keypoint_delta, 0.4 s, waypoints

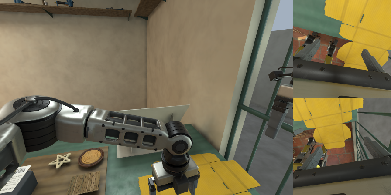R 376 200 292, -5 100 -1, 97 5 25, 110. L 79 400 256, 5 100 2, 97 -5 25, 110. Base. Head 0 20. Camera 1371, 0 34 94, 100 0 0

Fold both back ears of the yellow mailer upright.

R500500500500500500500500500 L499500500501500500501501500 B503500438
